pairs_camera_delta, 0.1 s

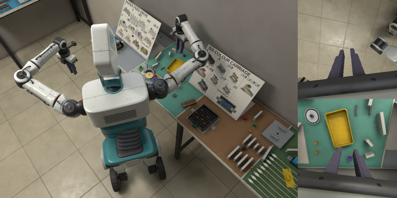R 219 -351 1719, 4 58 82, -54 -68 50, 34. L -514 -186 1637, 5 57 82, 86 39 -32, 19. Base. Camera 2150, -6 -57 -82

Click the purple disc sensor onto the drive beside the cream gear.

R: position x=+32 y=-22 z=+32 rotation rx=+1.0 ry=+1.4 rz=+0.8 | L: position x=+0 y=+1 z=+1 rotation rx=-0.1 ry=+0.0 rz=+0.0 | base forward=+0 left=+0 turn_left=+0.0
